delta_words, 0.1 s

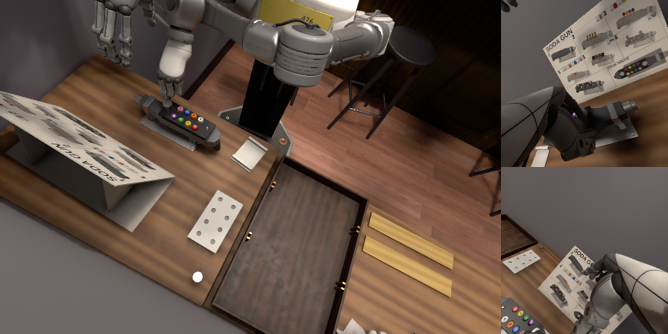R -152 392 449, 0 100 0, -35 0 -94, 104, tips 9 -10 133, 25 112 135, 7 113 135, -11 113 131. L -119 632 534, 0 100 0, 18 0 98, 20, tips 14 -25 134, 17 -74 135, 7 -47 80, -11 -43 71. Base. Camera 766, 17 89 42, 98 -19 0

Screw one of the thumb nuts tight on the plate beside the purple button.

R right 0 tipaway 0 L right 16 near 12 tipaway 0 open 2t500500500i499496500m500500499r500500499 B500500500
